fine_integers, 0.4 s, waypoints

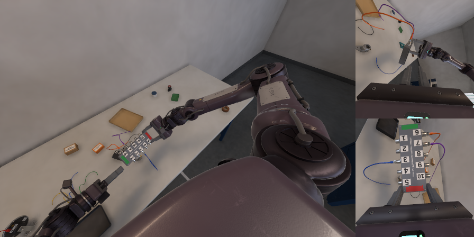R 507 -148 234, 38 67 -64, 73 20 65, 60. L 400 36 285, 30 -93 -21, -32 -30 90, 18. Camera 117 -46 845, 50 -38 -78, -60 -80 0
50746,-14842,23423,-14521,-24151,-13278,5951,39959,3621,28520,18064,-875,5209,1754

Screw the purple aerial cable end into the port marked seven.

46702,-14488,20339,-19231,-17632,-14792,4956,39671,3224,28613,17482,3643,1607,1754
